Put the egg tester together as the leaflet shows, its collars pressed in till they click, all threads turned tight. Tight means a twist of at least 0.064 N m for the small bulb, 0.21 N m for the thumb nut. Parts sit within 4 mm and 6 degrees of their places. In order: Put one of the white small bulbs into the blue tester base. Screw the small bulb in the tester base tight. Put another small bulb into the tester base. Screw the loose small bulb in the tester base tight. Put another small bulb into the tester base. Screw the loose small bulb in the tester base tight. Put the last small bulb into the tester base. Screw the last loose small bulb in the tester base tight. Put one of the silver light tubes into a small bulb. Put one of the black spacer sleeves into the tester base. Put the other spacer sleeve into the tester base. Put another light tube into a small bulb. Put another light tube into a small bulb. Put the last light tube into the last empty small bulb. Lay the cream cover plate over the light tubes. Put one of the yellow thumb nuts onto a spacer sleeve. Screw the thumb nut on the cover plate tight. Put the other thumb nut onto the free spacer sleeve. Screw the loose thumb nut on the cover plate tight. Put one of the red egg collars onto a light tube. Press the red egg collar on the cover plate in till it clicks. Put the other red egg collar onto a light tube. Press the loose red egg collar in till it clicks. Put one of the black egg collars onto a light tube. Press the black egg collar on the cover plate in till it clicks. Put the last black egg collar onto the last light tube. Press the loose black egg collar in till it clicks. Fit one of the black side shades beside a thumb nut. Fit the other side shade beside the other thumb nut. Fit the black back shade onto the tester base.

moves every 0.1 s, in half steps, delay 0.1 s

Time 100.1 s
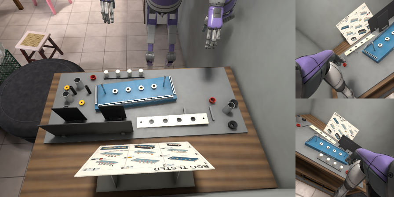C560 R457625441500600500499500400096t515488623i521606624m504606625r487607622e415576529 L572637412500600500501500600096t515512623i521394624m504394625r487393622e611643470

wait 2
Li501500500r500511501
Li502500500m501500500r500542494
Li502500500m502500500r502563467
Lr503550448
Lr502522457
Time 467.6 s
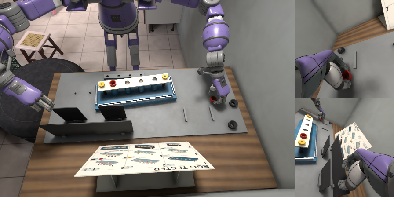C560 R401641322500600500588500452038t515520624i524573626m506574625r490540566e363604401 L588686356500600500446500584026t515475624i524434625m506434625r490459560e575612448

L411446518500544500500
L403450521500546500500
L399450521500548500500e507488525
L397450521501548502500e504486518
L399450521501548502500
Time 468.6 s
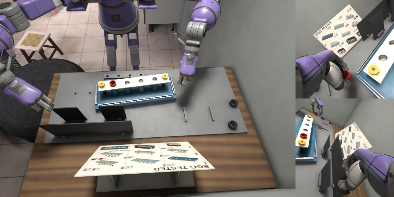C560 R401641322500600500588500452038t515520624i524573626m506574625r490540566e363604401 L539657366501600499524500597026t515475624i524434625m506434625r490458559e578607457

Re500502500 L397450521501550502500e489474464
L405456520502546499500e485470461
L423482516502538499500
L442512511501528502500
L470540505501514502500
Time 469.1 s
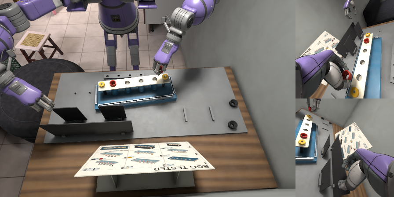C560 R401641322500600500588500452038t515520624i524573626m506574625r490540566e363605401 L514646372501600500562499579026t515475624i524434625m506434625r490458559e575602448

L488558502
L496558501
L500546500
L500526500t502493499
hold
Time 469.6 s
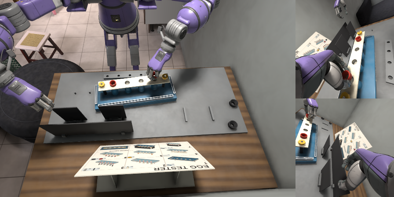C560 R401641322500600500588500452038t515520624i524573626m506574625r490540566e363605401 L510659372501600500567500575026t515475624i524434625m506434625r490458559e574605446

hold
L502506499508500510500
L506512498513500519500
L507516495515500518500
L507514495514500514500
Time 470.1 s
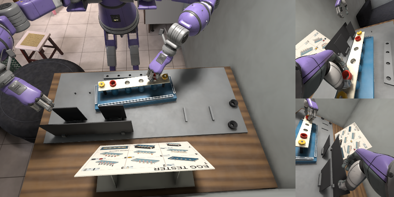C560 R401641322500600500588500452038t515520624i524573626m506574625r490540566e363605401 L510661372494600505567500575026t516475625i524434625m506434625r490458559e574606446

L505508496
L503502497t499493498
L503500497
L503502497t500495499i499502500m500502500
Lt501498500i500501500m500501500
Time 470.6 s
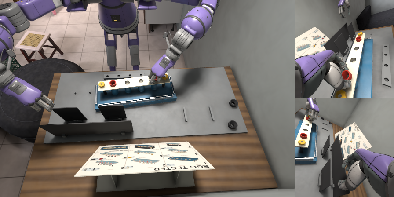C560 R401641322500600500588500452038t515520624i524573626m506574625r490540566e363605401 L511663372488599511567500575026t515474624i524434625m506433625r490458559e574607445

Lt501501501i500499500m500500499
Lt501501500m500499499
Lt500502500i500498500m500498500
Lt500502500i500497500m500497501
Lt500505500i500495500m500495500r500500501
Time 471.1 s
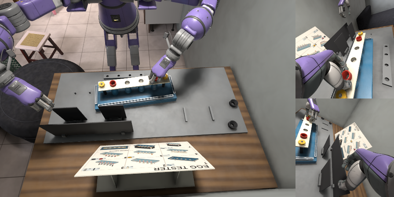C560 R401641322500600500588500452038t515520624i524573626m506574625r490540566e363605401 L511663371488599511567500575029t516476625i524432626m506432625r490458559e574607445

Lt500503500r500501504
Lr500501505
Lt499500500r500501505
L500498500
L496492501493500494500
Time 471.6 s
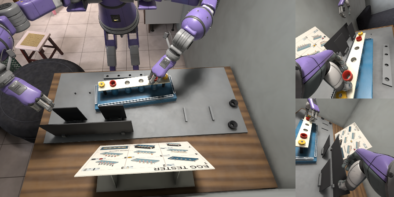C560 R401641322500600500588500452038t515520624i524573626m506574625r490540566e363605401 L511663371488599511567500575038t516480625i524427626m506427625r490459563e574607445

L495488504489500487500e502486506
L493486509486500484500r500500501
L493484509486500486500
L496488506490500491500
hold
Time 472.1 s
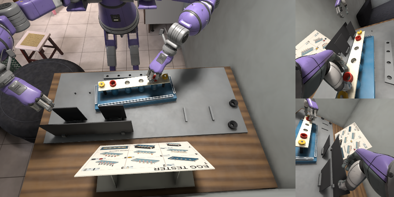C560 R401641322500600500588500452038t515520624i524573626m506574625r490540566e363605401 L510661372497600502567500575038t515480625i524427626m506427625r490459566e574605446

hold
hold
Lt500492500i500506500m500506500
Lt500487500i500512500m500511500
Lt500494499i499503500m500502500
Lt502481494i498510497m500509497r500500498
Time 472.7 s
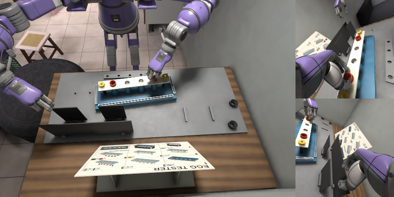C560 R401641322500600500588500452038t515520624i524573626m506574625r490540566e363605401 L510659372500600500567501575031t515476625i524431626m506430625r490459566e575605447

Lt500497500i500504500m500504500r500501500
Lt501491497i500506498m500506498r500500499
Lt502480491i499512496m499510495r500500498
Lt500501500i500501500m500501500r500500501
L500506500t500494498i499504499m500504499r500500499
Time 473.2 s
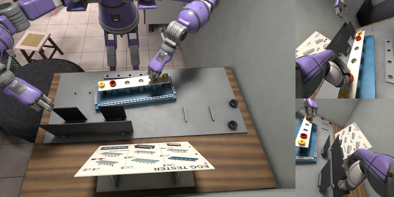C560 R401641322500600500588500452038t515520624i524573626m506574625r490540566e363605401 L510659372500600500567501575000t516456620i523444623m506442622r490460565e575605447

L500512500t499513505i500495502m501495504r500500502
L500518500i501495502
L500522500i501495502
L500530500t499507502i501494502m500496502
L501536502t499508502i501493502m500495502
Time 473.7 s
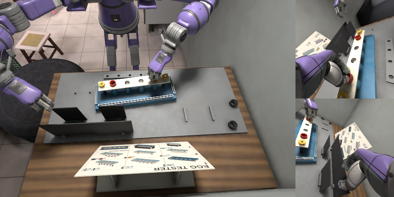C560 R401640322500600500588499452038t515520624i524573626m506574625r490540566e363605401 L510661372499600499567501575002t515461623i523445624m506443624r490460566e575606446

L503538503t500509502i502490503m500493503
Lt500510502i502488504m500491504
Li502486505m501490505
Lt500511503i503484506m501489506
Lt500512503i503482506m501488506
Lt501513503i503481506m501486506
Lt501514503i503479506m501485506
L506530504t501515503i504477506m501484506
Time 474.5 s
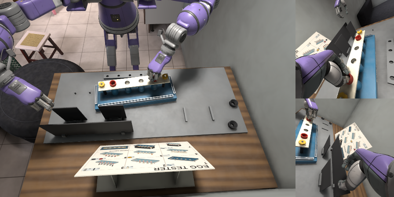C560 R401641322500600500588499452038t515520624i524573626m506574625r490540566e363605401 L509662372498600497567503575002t515462623i522447622m506444623r490460566e574606446

L506514504t501516503i504475506m501484507
L503504503t501518504i504475506m501484507
L503498503t500518503i503482503
L502496506t500523502i498504498m501485503
L501496504t500517499i498503497m500496496
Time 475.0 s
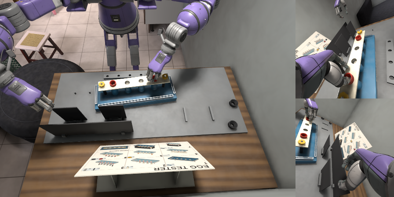C560 R401641322500600500588500452038t515520624i524573626m506574625r490540566e363605401 L509661372499600499567502575024t516467625i526423629m507431629r490460566e574606446

Lt500502499i498503498m499501496
Lt500494499i499501499m499503497
hold
hold
L500506500m500501500
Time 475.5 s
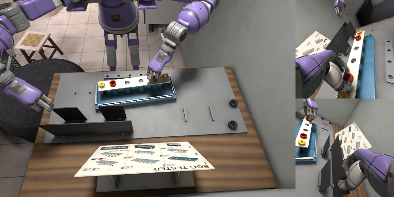C560 R401641322500600500588500452038t515520624i524573626m506574625r490540566e363605401 L510660372500600500567501575038t516480625i524428626m506427625r490460566e575606447

L500518500
L500524500
L500520500
L500512500
hold
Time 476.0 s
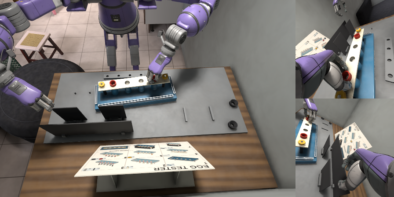C560 R401641322500600500588500452038t515520624i524573626m506574625r490540566e363605401 L510664372500600500567501575036t516479625i524428626m506428625r490460566e575607446

Lt499499500
Lt499494500i500506500m500505500
hold
Lt500493500i500506500m500505500
Lt500494500i500502500m500501500
Lt501495499i500503499m500502499r500500499
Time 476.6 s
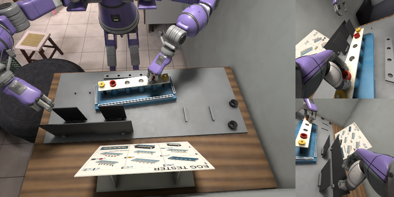C560 R401641322500600500588500452038t515520624i524573626m506574625r490540566e363605401 L510664372500600500567500575027t515475625i524433626m506432626r490460566e574607446

Lt501493498i499504499m500503499r500500497
hold
L500496500t500495499r500500497
L500494500r500500497
L502490499r500499498
Lr500499498
L500494500i500504499
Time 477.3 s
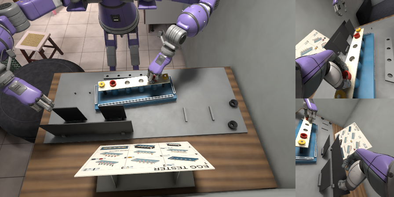C560 R401641322500600500588500452038t515520624i524573626m506574625r490540566e363605401 L510664372500600500567500575026t515474625i523433626m506432626r490460562e575607446

Lt500494498m500504498
Lr500500499
hold
L500496500t500497500i500502500m500502500
Lt500500501i500499500m500500501r500500501
Lt500501500m500499500
Lt500501500i500498500m500498500
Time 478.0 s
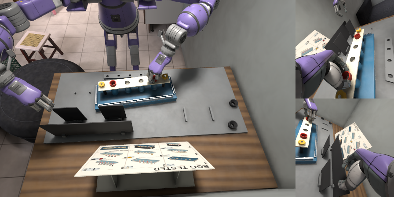C560 R401641322500600500588500452038t515520624i524573626m506574625r490540566e363605401 L510663372500600500567501575027t515474625i524433626m506432626r490459560e575607446

Lt500502500i500498500m500497500
Lt500503500i500497500m500497500
Lt500505500i500494500m500496500r500501502
Lt500503499m500498499r500501504
Li500498499r500501504
Lr500500503
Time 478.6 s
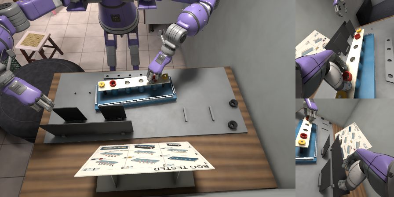C560 R401641322500600500588500452038t515520624i524573626m506574625r490540566e363605401 L510663372500600500567501575038t515480625i524426626m506427626r490460563e575606446

hold
hold
hold
L501476497e499486498
L504452492
L511446466500506500500
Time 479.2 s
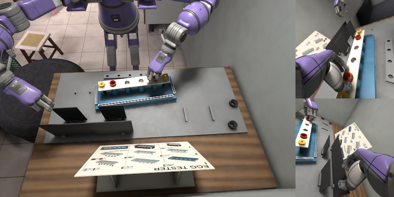C560 R401640322500600500588500452038t515520624i524573626m506574625r490540566e363605401 L510659372500600500567501575038t515480624i524427625m506427625r490460565e574606446

L523454436500510500500
L531460412500512500500
L536466401500514500500r500500501
L537468399500516500500e457486424
L536470403499514498500e450488425
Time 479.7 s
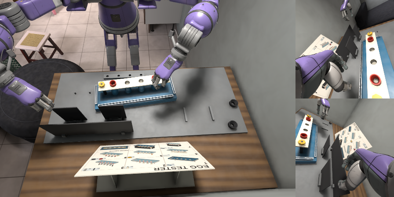C560 R401641322500600500588500452038t515520624i524573626m506574625r490540566e363605401 L517648352499600500574501567038t515480624i524427625m506427625r490460566e569602435

L533472411499512498500e446492429
L528478421499510498500e441500433
L524478433497508499500e444496442
L520486450497506499500
L511492472
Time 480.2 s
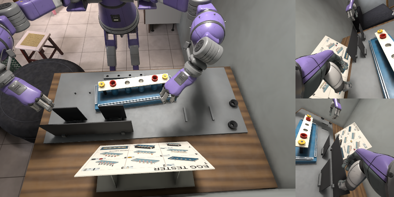C560 R401641322500600500588500452038t515520624i524573626m506574625r490540566e363605401 L525641331499600500581501559038t515480624i524427625m506427625r490460566e554600416

L505498492
L502500499500500500500
hold
hold
hold
B500503500
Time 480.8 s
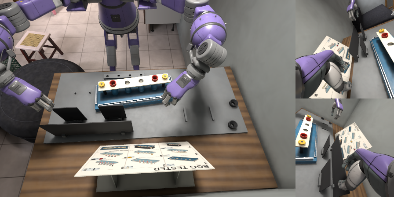C560 R401641322500600500588500452038t515520624i524573626m506574625r490540566e363605401 L526641329499600500582501558038t515480624i524427625m506427625r490460566e550600413

B500508500
B500514500
B500520501
B499525501
B499528501
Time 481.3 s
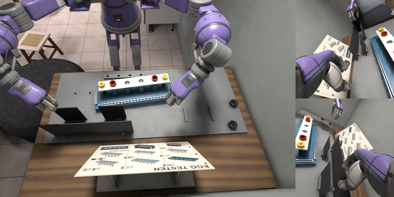C560 R406641322501600500588499452038t515520624i524573626m506574625r490540566e369605401 L531641329499600500581501558038t515480624i524427625m506427625r490460566e556600413

B500531500
B500534501
B500536501
B499536501
B499535501
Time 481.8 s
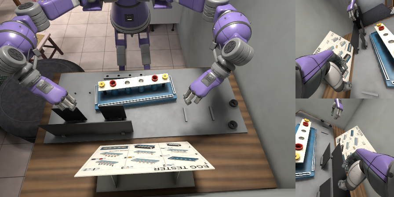C560 R422641323500600500588499453038t515520624i524573626m506574625r490540566e386605402 L547641330499600500581501558038t515480624i524427625m506427625r490460566e573600415

B499535501
L500500500 B500533501
B500530500
B500525500
B500521500
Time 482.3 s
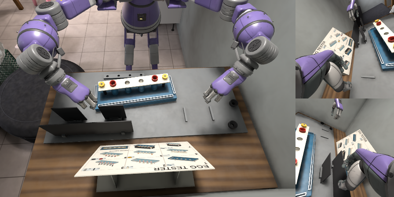C560 R443641324500600500588500453038t515520624i524573626m506574625r490540566e404605403 L568641332499600500581501559038t515480624i524427625m506427625r490460566e592600417

B500516501
B499511501
hold
hold
hold
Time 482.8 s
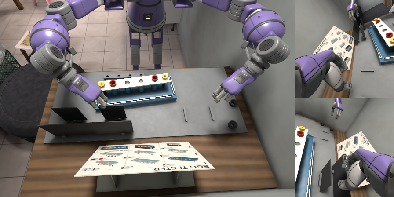C560 R451640325500600500588500453038t515520624i524573626m506574625r490540566e412605404 L576641333499600500581501559038t515480624i524427625m506427625r490460566e599600418

hold
hold
hold
hold
hold
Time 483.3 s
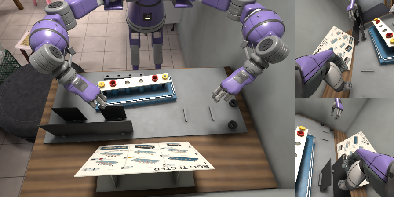C560 R450641325500600500588500453038t515520624i524573626m506574625r490540566e412605404 L575641333499600500581501559038t515480624i524427625m506427625r490460566e599600418

R496482501 L500478500
R489468504 L504460500500494500500t500503500i500497500m500496500
R460474513 L510472505500476500500t500507500i500493500m500493500
R429494522 L516502509500458500500
R411504529 L519514510500448500500
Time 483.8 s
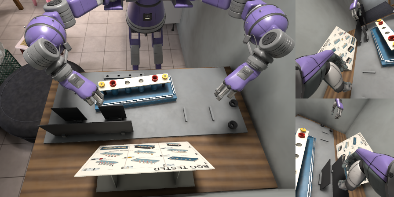C560 R447636326500600500588499453038t515520624i524573626m506574625r490540566e410603405 L576636333499600500576501565044t515483624i524424625m506423625r490460566e600598419

R407508531 L521516509500446500500e537488542
R405508531 L522520509500446500500e529486538
R403508532 L525524510500444500500e524484536
R409508530e471500530 L523528511500442500500
R412506528501502502500 L523526511498442501500
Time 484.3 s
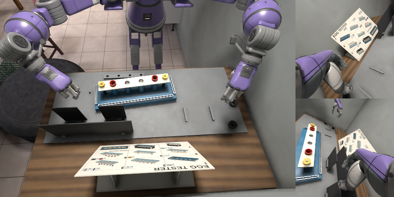C560 R424638334501600500588499453038t515520624i524573626m506574625r490540566e399606414 L581640336500600500541500591051t515486624i524420625m506420625r490460566e610595430

R422506525 L523526511498444501500
R433508521 L525528510501446502500
R451508516 L524526508501450502500
R464510511 L526530512502448499500
R479508508 L533540515502436499500
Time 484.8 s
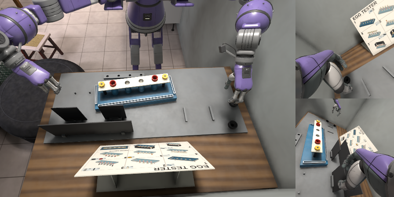C560 R402640341500600500588500452038t515520624i524573626m506574625r490540566e394606419 L589648339499600499486501599051t515486624i524420625m506420625r490460566e612593434

L543548518500426500500
L550554520500426500500e490504485
L550554520500436500500e489508481
L548554520500446500500e498526488
L548554520502456499500e504538494
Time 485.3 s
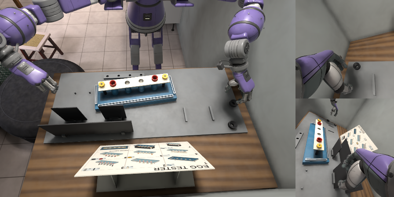C560 R400641342500600500588500452038t515520624i524573626m506574625r490540566e394606419 L599659343500600499435500576051t515486624i524420625m506420625r490460566e610595431

L551554522502466499500e506532498
L548554520500474500500
L541548519499480498500
L536540516499486498500
L528536513500492500500
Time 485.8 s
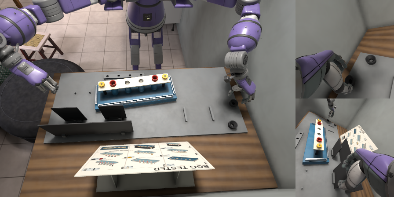C560 R400641342500600500588500452038t515520624i524573626m506574625r490540566e394606419 L612673349500600500413500550051t515486624i524420625m506420625r490460566e612603431

L520528508500494500500
L510518505
hold
L500500500
hold
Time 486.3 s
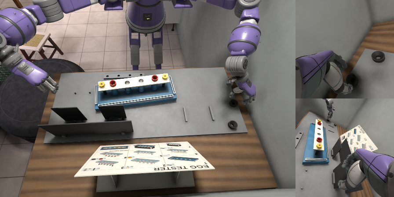C560 R400641342500600500588500452038t515520624i524573626m506574625r490540566e394606419 L617681351500600500410500544051t515486624i524420625m506420625r490460566e612606431

L500502500
L500518500
L499534503
L499538503
L500534500e491506488
L500526500e491504488
